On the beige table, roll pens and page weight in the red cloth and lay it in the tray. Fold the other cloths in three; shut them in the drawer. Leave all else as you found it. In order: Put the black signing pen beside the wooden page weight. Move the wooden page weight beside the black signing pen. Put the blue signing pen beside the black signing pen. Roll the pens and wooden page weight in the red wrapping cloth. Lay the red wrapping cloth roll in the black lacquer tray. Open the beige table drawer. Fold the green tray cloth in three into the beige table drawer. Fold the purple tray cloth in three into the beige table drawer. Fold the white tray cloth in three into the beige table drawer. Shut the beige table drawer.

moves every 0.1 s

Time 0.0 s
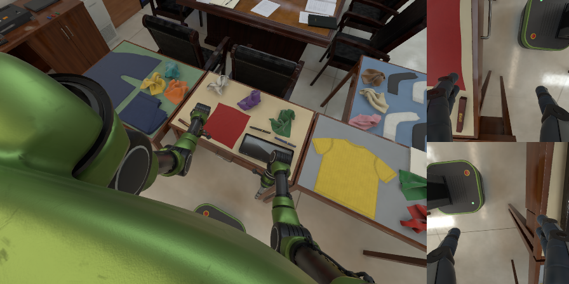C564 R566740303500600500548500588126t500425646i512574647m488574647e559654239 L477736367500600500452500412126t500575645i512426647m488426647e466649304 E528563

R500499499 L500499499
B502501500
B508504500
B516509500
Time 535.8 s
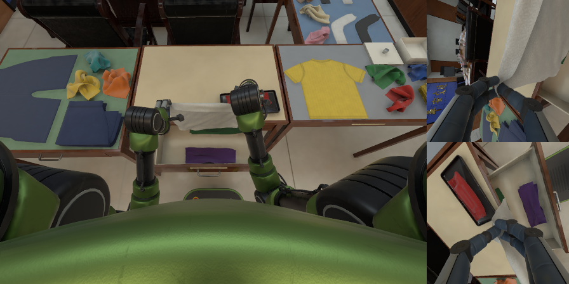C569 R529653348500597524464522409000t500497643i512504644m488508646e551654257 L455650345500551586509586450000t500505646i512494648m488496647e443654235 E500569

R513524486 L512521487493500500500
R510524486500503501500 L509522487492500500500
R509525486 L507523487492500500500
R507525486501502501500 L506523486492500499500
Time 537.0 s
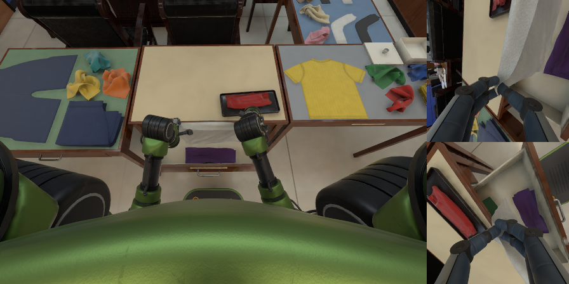C569 R535676337500597524458521412000t500497643i512504644m488508646e561654235 L460671335500569572509572431000t500505646i512494648m488496647e441653229 E500569

R501517494 L500516494495500500500
R500512495 L500511496
hold
hold
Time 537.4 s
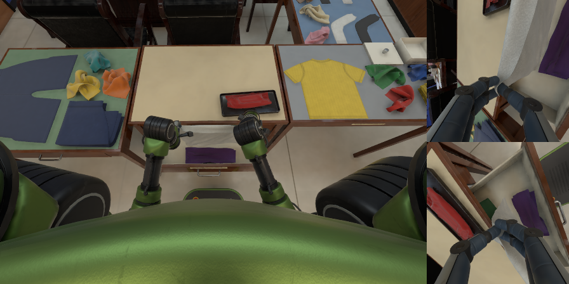C569 R535679336500597524458522412000t500497643i512504644m488508646e562653232 L460675334500572569509569428000t500505646i512494648m488496647e441653229 E500569

R500500499
hold
hold
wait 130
R500506502 L499505501499500500500
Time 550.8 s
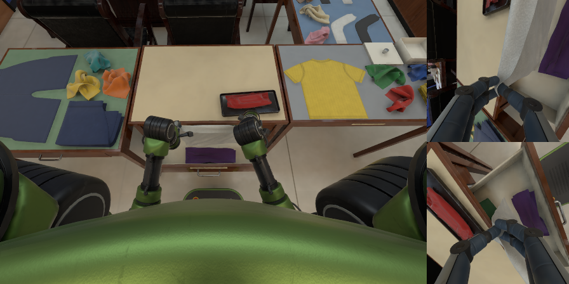C569 R535679336500597524458521412000t500496643i512504644m488508646e562653232 L460675334500572569509569428000t500505646i512494648m488496647e441653229 E500569

R500513504 L499509503498500500500
R500519506 L499513505497500500500
R500521506 L499514506497500500500
R500521506 L499514507497500500500
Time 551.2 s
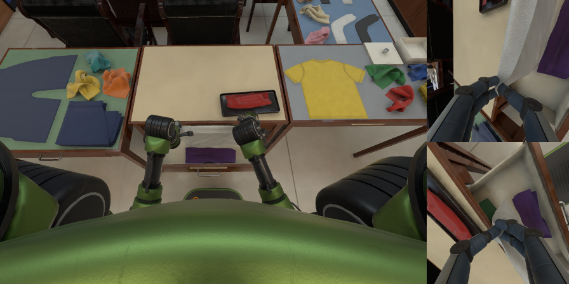C569 R535685338500597524458521412000t500496643i512504644m488508646e562653232 L459679335500574567509567426000t500505646i512494648m488496647e441653231 E500569

R500520506 L499514507497500500500
R500518507 L500514507497500500500
R500517508 L500514508497500500500
R500516509 L500513509497500500500
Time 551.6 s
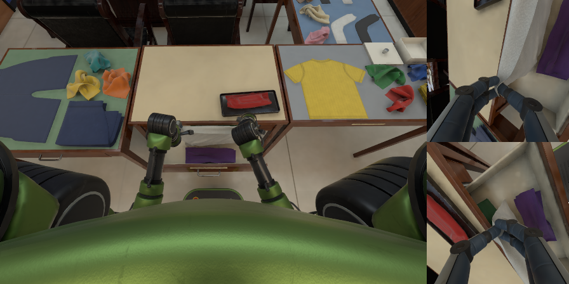C569 R535691340500597524458521412000t500496643i512504644m488508646e561653233 L459684338500576565509564424000t500505646i512494648m488496647e442654234 E500569

R500515510 L500514510497500500500
R500515511501500500500 L500515511497500500500
R500516512 L500516513496500500500
R500517513502500500500 L500516513496500500500
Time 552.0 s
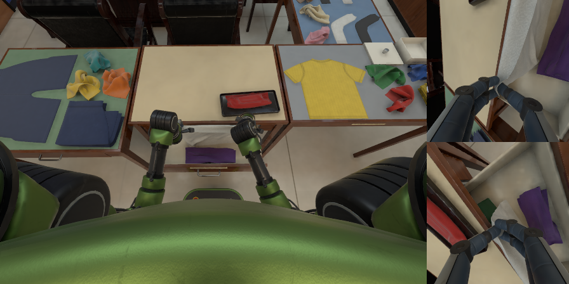C569 R535697344500597524458522412000t500496643i512504644m488508646e560654235 L459689342500579562509562422000t500505646i512494648m488496647e443654238 E500569

R500517514 L500516514496500500500
R500517513502500500500 L500516513496500500500
R500516511502500500500 L500516512496500500500
R500515509502500500500 L500515510
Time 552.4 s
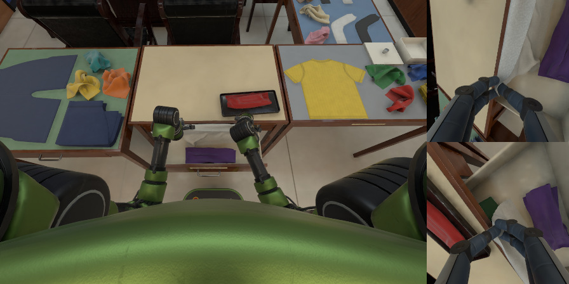C569 R535702349500597526458523412000t500496643i512504644m488508646e559654238 L459695346500582558509558419000t500505646i512494648m488496647e444655244 E500569

R500514508502500500500 L500514509497499500500
R500514507502500500500 L500514508497499500500
R500515507502500500500 L500514509497500500500
R500515507502500500500 L500514509497500500500
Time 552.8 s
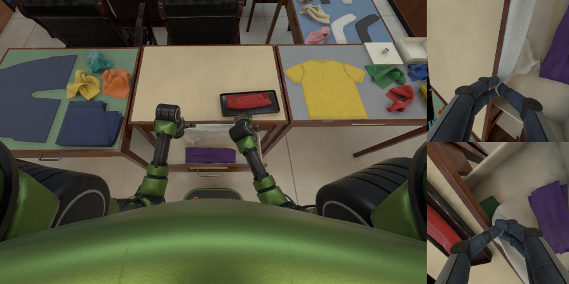C569 R535707351500596527458525413000t500496643i512504644m488508646e558654240 L459699349500583555509555417000t500505646i512494648m488496647e445655249 E500569

R500514508503500500500 L499514509497500500500
R501514508 L500513509497500500500
R500513508502500500500 L500513508497500500500
R500509505 L500509505
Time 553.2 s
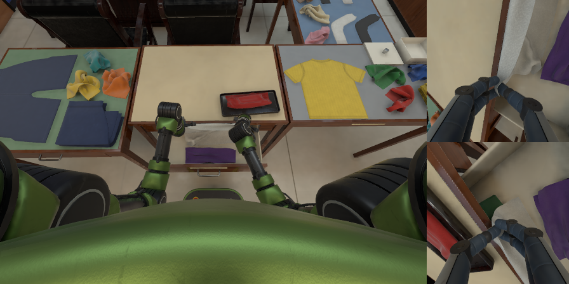C569 R535712354500595530458527413000t500496643i512504644m488508646e557655242 L459704352500585552509552415000t500505646i512494648m488496647e446654253 E500569

R500505502
hold
hold
hold
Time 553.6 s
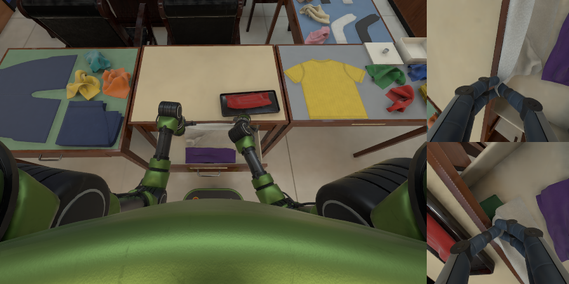C569 R535714355500595530458527414000t500496643i512504644m488508646e557655242 L459706353500586551509551414000t500505646i512494648m488496647e446654254 E500569

hold
hold
hold
hold
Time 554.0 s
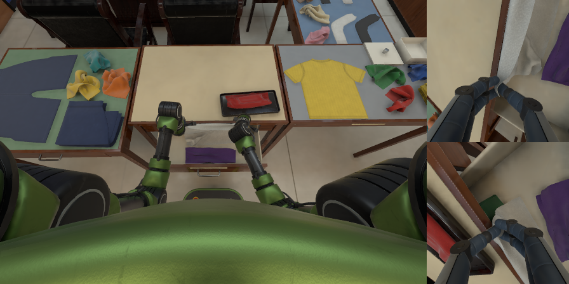C569 R535714355500595530458527414000t500496643i512504644m488508646e557655242 L459706353500586551509551414000t500505646i512494648m488496647e446654254 E500569

hold
hold
hold
hold
hold
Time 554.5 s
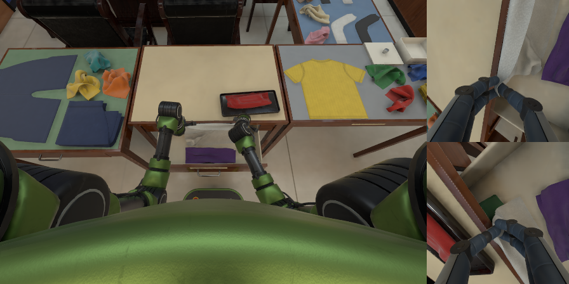C569 R535714355500595530458527414000t500496643i512504644m488508646e557655242 L459706353500586551509551414000t500505646i512494648m488496647e446654254 E500569

hold
hold
hold
hold
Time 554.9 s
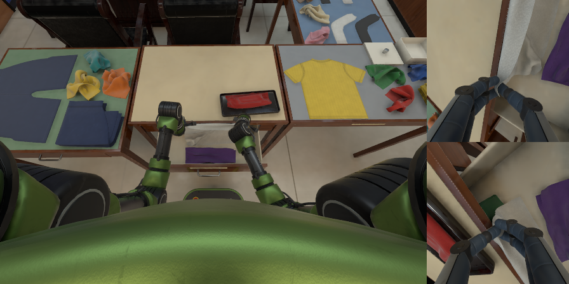C569 R535714355500595530458527414000t500496643i512504644m488508646e557655242 L459706353500586551509551414000t500505646i512494648m488496647e446654254 E500569

hold
hold
hold
hold
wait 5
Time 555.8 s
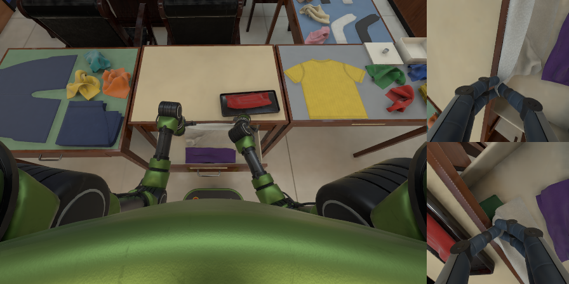C569 R535714355500595530458527414000t500496643i512504644m488508646e557655242 L459706353500586551509551414000t500505646i512494648m488496647e446654254 E500569

hold
hold
hold
hold
hold
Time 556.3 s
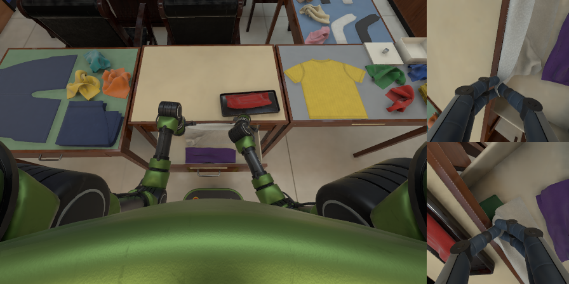C569 R535714355500595530458527414000t500496643i512504644m488508646e557655242 L459706353500586551509551414000t500505646i512494648m488496647e446654254 E500569

hold
hold
hold
hold
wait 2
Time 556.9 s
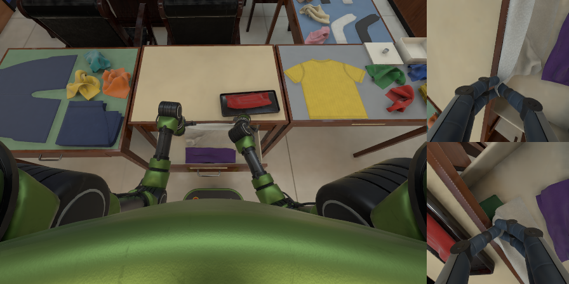C569 R535714355500595530458527414000t500496643i512504644m488508646e557655242 L459706353500586551509551414000t500505646i512494648m488496647e446654254 E500569

hold
hold
hold
hold
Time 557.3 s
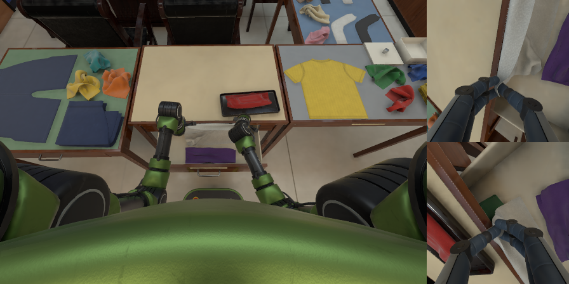C569 R535714355500595530458527414000t500496643i512504644m488508646e557655242 L459706353500586551509551414000t500505646i512494648m488496647e446654254 E500569

hold
hold
hold
hold
hold
